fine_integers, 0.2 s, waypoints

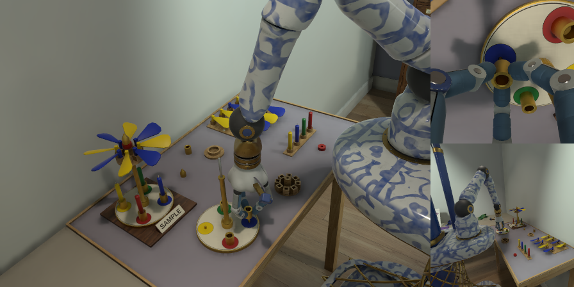R 312 306 55, 3 3 -100, 81 59 4, 14, tips 0 -16 145, 13 7 145, -13 7 145. Base. Camera -174 790 761, 62 -52 -59, -69 -71 -10
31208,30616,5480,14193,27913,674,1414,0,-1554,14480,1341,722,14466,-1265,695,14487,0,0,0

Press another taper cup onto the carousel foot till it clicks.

31263,30605,5510,14195,27912,677,0,0,225,13488,-939,-497,12967,931,-596,12897,-8,9,1
